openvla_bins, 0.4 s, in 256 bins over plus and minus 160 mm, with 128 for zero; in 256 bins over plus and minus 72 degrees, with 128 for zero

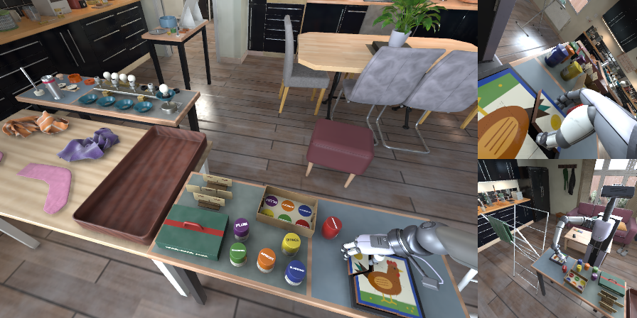R 344 286 607, 0 70 71, -95 -21 21, 54, tips 13 6 105, 20 72 105, 5 73 105, -8 35 47. Base. Camera 1510, 0 -70 -71

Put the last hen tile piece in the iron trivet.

128 126 123 124 136 120 184 128 127 128 128 129 128 128 129 128 128 127 131 128 128 128
